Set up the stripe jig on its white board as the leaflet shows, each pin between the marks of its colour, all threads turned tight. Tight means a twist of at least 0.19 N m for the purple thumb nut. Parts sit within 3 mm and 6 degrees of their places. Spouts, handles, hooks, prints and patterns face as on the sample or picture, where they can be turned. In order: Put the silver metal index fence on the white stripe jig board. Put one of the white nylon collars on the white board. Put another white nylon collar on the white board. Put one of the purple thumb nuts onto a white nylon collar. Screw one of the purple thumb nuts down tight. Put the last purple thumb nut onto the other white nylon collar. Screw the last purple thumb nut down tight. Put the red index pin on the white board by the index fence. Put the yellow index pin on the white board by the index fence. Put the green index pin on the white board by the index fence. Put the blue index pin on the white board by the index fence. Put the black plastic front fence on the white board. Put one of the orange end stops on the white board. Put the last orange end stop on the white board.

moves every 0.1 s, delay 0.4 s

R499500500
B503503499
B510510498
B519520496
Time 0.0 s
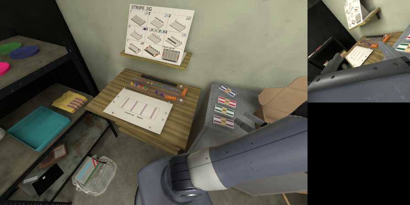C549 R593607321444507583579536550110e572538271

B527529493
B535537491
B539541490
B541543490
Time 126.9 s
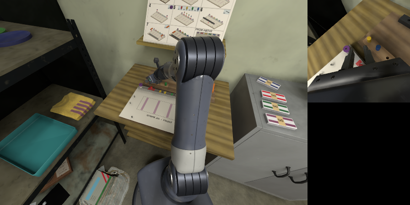C549 R492632412452570553575501567029e525538312

R501505505
hold
hold
R500499499
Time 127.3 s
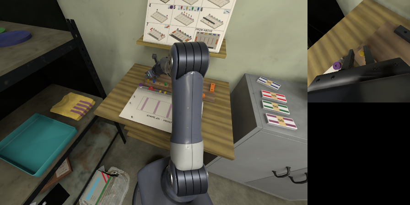C550 R490635426454571553575500566029e524546323

R500501499
R500507498
R501514498499500501500
R501517499
R500515499500500500500
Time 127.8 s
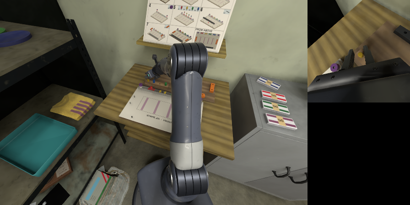C549 R490636427454571553576500566029e524547325

R500507499
hold
R501499499
R501500499500500500471
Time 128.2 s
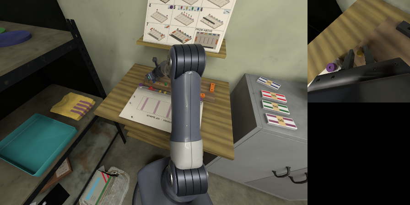C549 R490642426453571553576501566029e524549327

hold
hold
hold
hold
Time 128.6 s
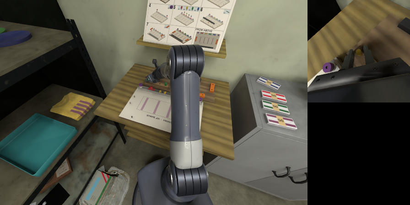C550 R490644426454571553576501566025e523550328

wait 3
R500492499
R500485498
R502480494
R505478487500501501500
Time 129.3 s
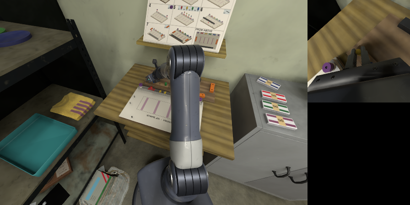C550 R491644426454571553576501566015e524550328

R514483474499503501500
R524489462499504501500
R532493459500504500500
R536495460500505499500
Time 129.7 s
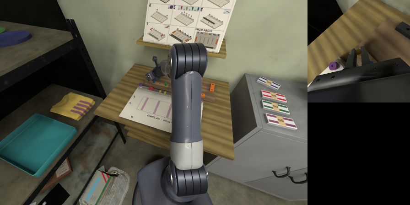C550 R491637425454571553576501565015e524547325

R537497462500506499500
R534500465500505499500
R526505473500504500500
R516508483
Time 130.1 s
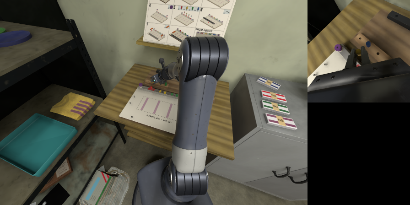C549 R504633407457571556580501560015e529536309

R508506493499501499500
R502502498
hold
hold
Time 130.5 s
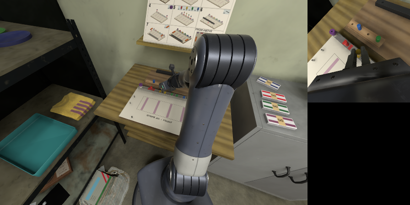C549 R514634396460571559584501555015e531533301

R501502500501500500500
R501504500
R500505500
R500505500
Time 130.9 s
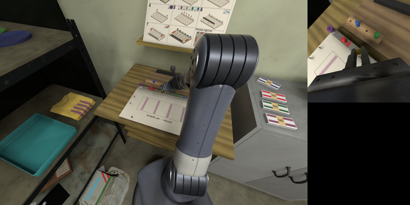C549 R515635395461572558584501554015e532533300

R500505500
R500506499
R500509499
R500511500
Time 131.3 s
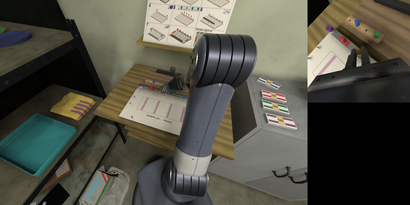C549 R516637395462571559584500554015e532533302

R501508500
hold
hold
R500500500500500500511
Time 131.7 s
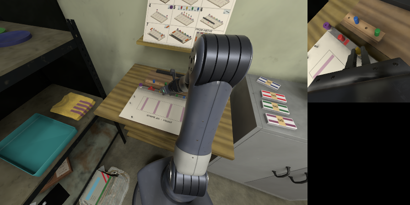C549 R515640395461571559584501554015e532534304

R500499500
hold
hold
hold
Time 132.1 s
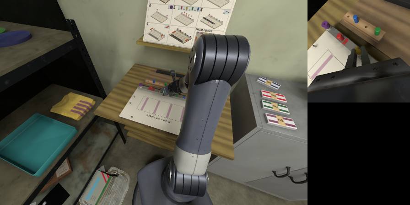C549 R516641395461571559584501555015e533535305

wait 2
R500489500501500501500
R500480502501500501503
R504481512500500500500
R509486525500500499500
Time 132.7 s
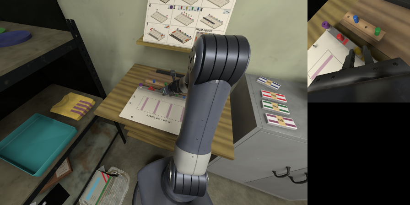C549 R515641395461571559584501555026e532535305

R513493536500502499500
R515500540499504500500
R512506533500504501500
R507508521500503500500
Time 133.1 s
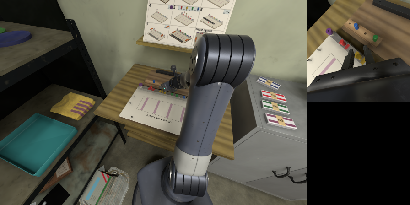C549 R517634401461570560584500555029e533534304

R503505508500502500500
R501501501501501500500
hold
hold
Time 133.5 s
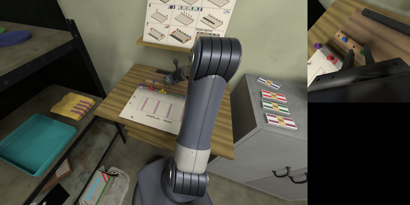C550 R522635414464571561586501551029e534539312

R499508499
R499515499
R500517499499500500500
R500514499
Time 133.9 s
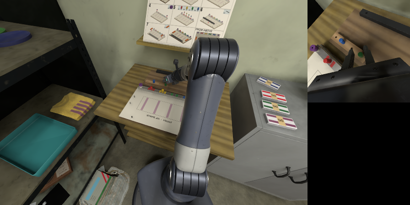C549 R522636415465571561587500550029e535540315

R500508499
R500502499
hold
R501500500500500500471
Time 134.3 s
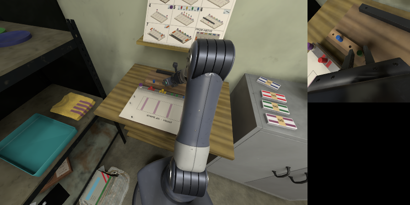C549 R522642415465571561587501550029e535542317

hold
hold
R500499499
hold
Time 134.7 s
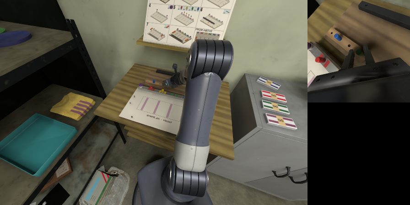C549 R522644415465571561587501550027e535542319

hold
R500493499
R500485498
R502480494
R506479487500501500500
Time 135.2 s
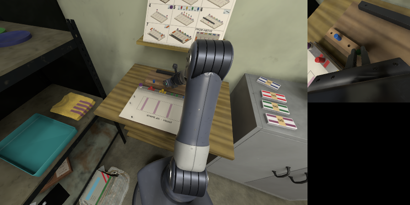C549 R522644415465571561587501550015e535542319

R514484472500503500500
R520490459500504500500
R522493453500505500500
R521496455500505500500
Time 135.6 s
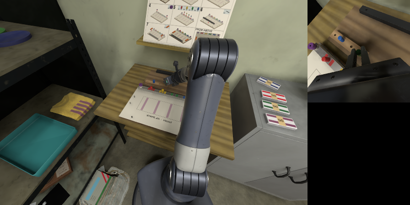C550 R523636412465571561587501549015e535539313

R516501466500504500500
R510507479499502500500
R504506491
hold
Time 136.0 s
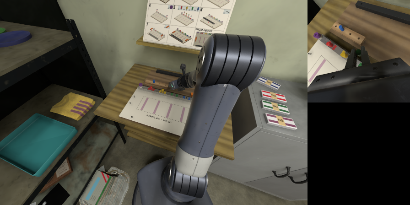C549 R532633394469571564590501543015e536532297

hold
R501500500
hold
R500502500
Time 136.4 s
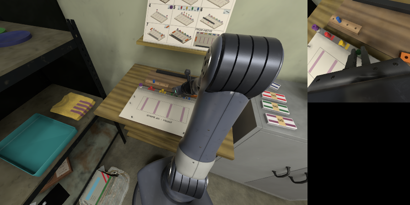C549 R534635388470571564591501541015e536531294

R500504500501501500500
R501505500
R501505499
R500506499
R500507500
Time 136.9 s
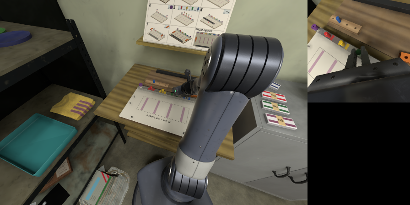C549 R535635388471571564591501541015e536531295

R500509500
R500511499
R500507499
hold
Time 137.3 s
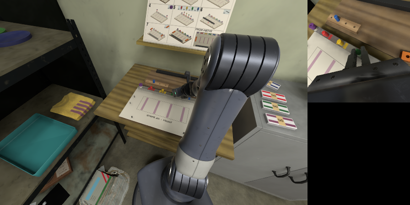C549 R535638388471571564592501540015e536532297

R500501500
hold
R500501500500500500512
R500500500
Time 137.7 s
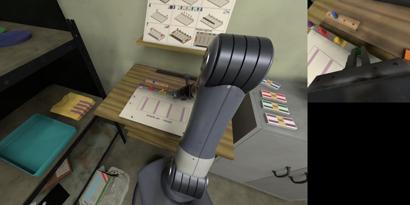C549 R535641388471571565591501540014e537533300

R500499500
hold
hold
hold
hold
